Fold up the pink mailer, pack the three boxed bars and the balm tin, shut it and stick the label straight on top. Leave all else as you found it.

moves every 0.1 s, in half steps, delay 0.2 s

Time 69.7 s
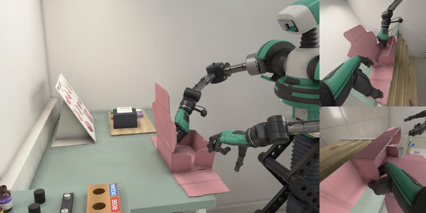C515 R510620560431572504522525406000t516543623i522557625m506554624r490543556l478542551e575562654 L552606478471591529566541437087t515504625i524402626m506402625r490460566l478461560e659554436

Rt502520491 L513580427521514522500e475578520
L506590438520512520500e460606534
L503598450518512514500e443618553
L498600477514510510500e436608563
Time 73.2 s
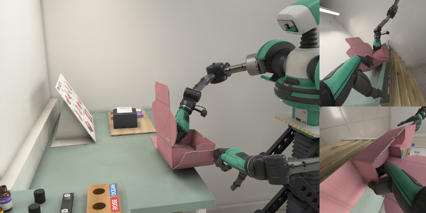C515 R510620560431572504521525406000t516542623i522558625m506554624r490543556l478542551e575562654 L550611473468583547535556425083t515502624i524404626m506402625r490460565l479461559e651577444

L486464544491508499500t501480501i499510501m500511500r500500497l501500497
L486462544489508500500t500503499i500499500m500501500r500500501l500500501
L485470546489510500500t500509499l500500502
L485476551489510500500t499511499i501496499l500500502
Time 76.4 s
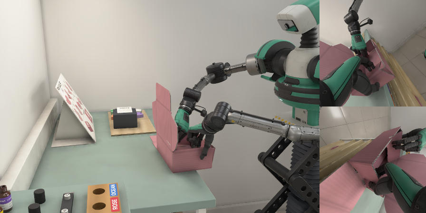C515 R510620561431572504521525406000t516543622i523558626m506554624r490543556l478542551e575562654 L535614513480598506524511403042t515479623i524421625m506422625r491460564l478461557e622576454

R497500499500500500500 L497502499500500500500
Lr499499499l501499499
R499502498
Lt500497500i500505500m500504500
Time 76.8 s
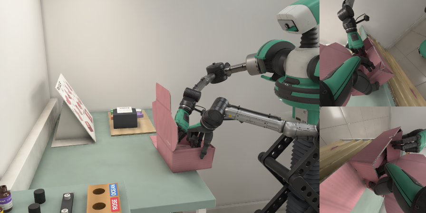C515 R510620561431572504521525406000t516543622i523558626m506554624r490543556l478542551e575562654 L535614513481598501523505403041t516478624i524422625m506423625r491460563l478461557e621575455

hold
L501502497t500497500
Lt499504500i500501500m500499500r500501502l500501502
Lt499505500m500499500r500501503l500501503
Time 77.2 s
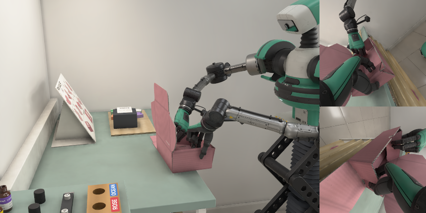C515 R510619561431572504521525405000t516543622i523558626m506554624r490543556l478542551e575562654 L534614513480598502523507403038t516477624i524424625m506425625r490459562l479460556e621576455

L504502499497490499500t499509500i500497500m500496500
L511502502496476500500t500503500i500500501m500498500r500500502
L517502506494466502500t500505500i499495500m500494500
L518502508494464502500t501500500i500498500m500499500
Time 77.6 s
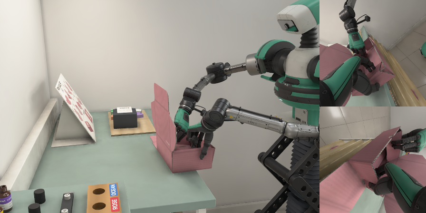C515 R510619561431572504521525405000t516543622i523558626m506554624r490543556l478542551e575562654 L535614513481598501526506404044t515482624i524423625m506423625r490460565l479461559e622576454

L516500509494464502500t500505500i500494500m500495500
L515498507494462502500t500501500i500498500m500500501
L514498508494462500500t500506500i500494500m500495500
L511498507496464500500t500501500i500501500m500499500
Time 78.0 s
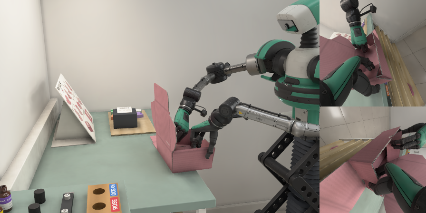C515 R510619561431572504521525405000t516543622i523558626m506554624r490543556l478542551e575562654 L538614514480598492549503413052t515486624i524419625m506419625r490460566l479461559e626575451

L511498507495464498500t500506500i500496500m500495499
L511498507497462497500t500501501i500501500m500499500
L509496507497462497500t500505501i500496500m500497500
L505496509497462497500t500503500
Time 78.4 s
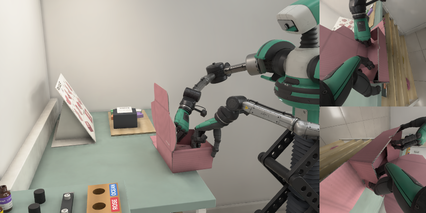C515 R510619561431572504521525405000t516543622i523558626m506554624r490543556l478542551e575562654 L541613515484597484570500429061t515490624i523416625m506412625r490460566l479461559e627576451

L504498511499462496500
L502498512499462498500i501500500m499499500
L501498515499464498500t500496500i500504500m500505500
Rt499518491i499487495m500498499 L497498516499464498500m500505500e470508528
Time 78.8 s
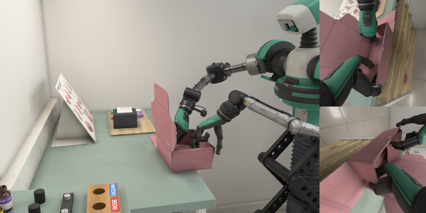C515 R510619561431572504521525405000t516543622i523558626m506554624r490543556l478542551e575562654 L543612517491597479587497450069t515494624i524412625m507408625r490460566l479461559e624579455

L493500511500474500500t500495500i500505500
L493502505500492504500t500496500m500505500
L496500500500506506500t500496500i500504500m499505500
L497500497502510506500t500496500i500503500m499505500
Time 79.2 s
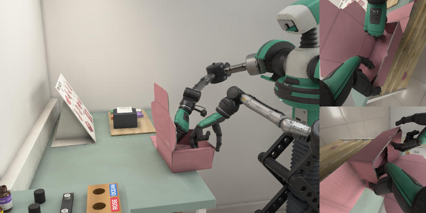C515 R510619561431572503521525405000t516543622i523558626m506554624r490543556l478542551e575562654 L543612520497597477596496472062t515491624i524416625m507411625r490460566l479461559e619581460

L497500497504510505500t500496500i500504500m500505500
L495500498501508504500t500501500m500505500
L496502500501506502500m500505500
L497502499501504502500t500492499i499504499
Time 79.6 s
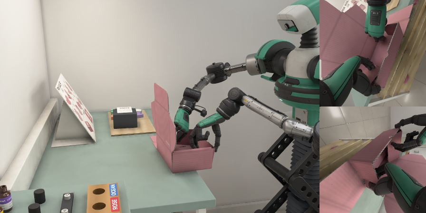C515 R510619561431572503521525405000t516543622i524558626m506554624r490543556l478542551e575562654 L542612520491597479594501467053t515487624i524421626m506417625r490460566l479461559e622581458

Lt501475496i499511498m500509498r500499498l500500498
L500502500501502502500t503462490i498517496m500516495r500500497l501500497
Lt502473493i499511498m500512497
L497500499t501487497i500508499m500509499r500500497l501499497
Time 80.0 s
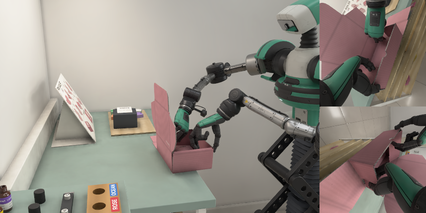C515 R510619561431572503521525405000t516543622i524558625m506554624r490543556l478542551e575562654 L541612520489597479593503465042t515481624i523426625m506422625r490460565l478461559e622581458

Lt499503502i501502501m500502502r500500497
Lt499506503i501501501l500500498
Lt499504502i500500501r500500498l500500498
Lt500499500r500499500l500500499
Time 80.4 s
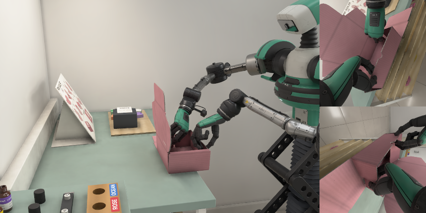C515 R510619561431572504521525405000t516543622i524558626m506554624r490543556l478542551e575562654 L541612520488597479593503464008t517460620i523438623m506434622r490460561l479460555e623581457

L497502497499498498500t501496498i500500499m500499499r500500501l500500501
Lt501498498i500499499m500498499
L494502496t500500499i500497499m500497500
L494502496501498497500t500502500i500496500m500496501
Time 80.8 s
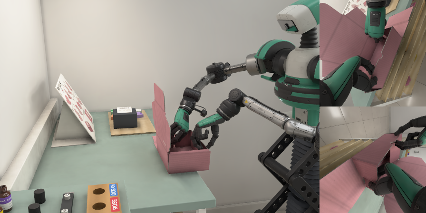C515 R510619561431572504521525405000t516543622i524558625m506554624r490543556l478542551e575562654 L541612520489597479594503465010t517461620i523438623m506435622r490460561l478460555e622581458

L495502498t500505501i500495501m500493502r500500501
L495502498t499519503i500487502m500484503r500500502l501500502
L494502496t498525504i501485502m500479503l501501502
L494502496499498498500t498519503m500480502r500500502l501501503
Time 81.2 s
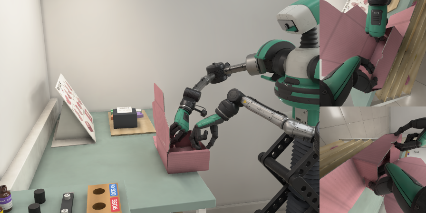C515 R510619561431572503521525405000t516543622i524558625m506554624r490543556l478542551e575562654 L540612519490597479594502466018t517465621i523433623m506430622r490460562l478460555e622581458

L494502496t499510501i500494501m500486501r500500502l500500502
L495500498i500497500m500492500r500500502l500500502
L495500498500498500500i500498500r500500502
L495500498499498498500t500501500m499500500l500500501
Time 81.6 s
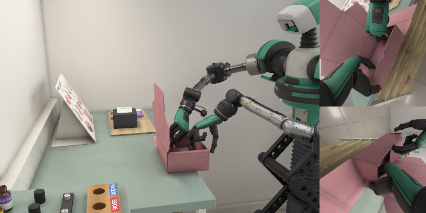C515 R510619561431572503521525405000t516543622i524558625m506554624r490543556l478542551e575562654 L539613519491597479594501466058t515487624i524419625m507408625r490460564l479461558e621581458

L495502498m499503500
L495502498499498498500m499505501
L496502495m500506501
Lm500507501
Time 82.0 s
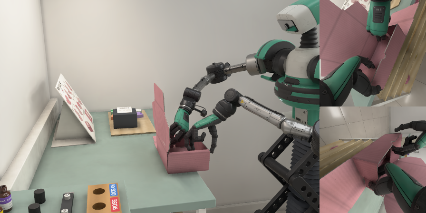C515 R510619561431572503521525405000t516543622i524558625m506554624r490543556l478542551e575562654 L538613518492597478595500467061t515489624i524418625m506407625r490460566l479461559e620581459

L499502496m500507500
Lm499507500
Lm499507499
Lm499507499
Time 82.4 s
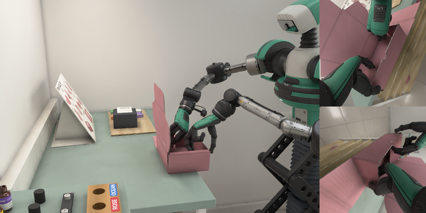C515 R510619561431572503521525405000t516543622i524558625m506554624r490543556l478542551e575562654 L537613518492597478595500468059t515489624i524418625m507411626r490460566l479461559e620581459

Lm500507499
Lm500506500
L498502494499500496500
L496504491497500493500
L494506489496498489500
